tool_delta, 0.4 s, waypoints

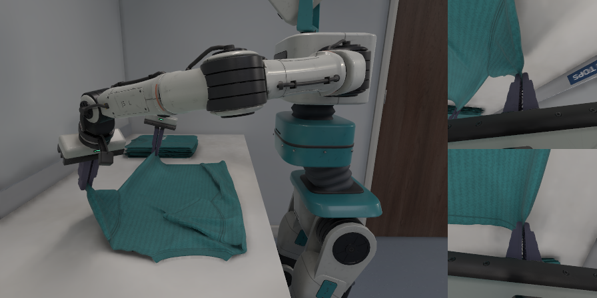R -295 333 1182, -24 97 -1, -97 -24 -6, 3. L -349 272 674, -42 80 42, -72 -1 -70, 3. Base. Camera 399, 0 26 97, 100 -1 0

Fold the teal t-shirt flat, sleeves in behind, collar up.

R499489482497501500497 L503464451518492520499 B500500500
